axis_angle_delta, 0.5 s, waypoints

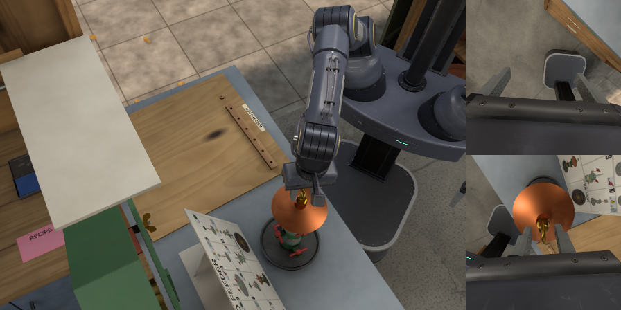R 600 -91 315, 0 0 -100, 63 -77 0, 38. L 424 282 301, 0 0 -100, 0 -100 0, 110. Base. Camera 1114 30 1306, -45 -27 -85, -53 85 0

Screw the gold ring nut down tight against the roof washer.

right position: -0.3 -0.1 1.6; rotation: -0.33 0.65 -0.69 0.2; gripper: 8.3
left position: 0.0 0.0 0.0
base: 0.0 0.0 0.0
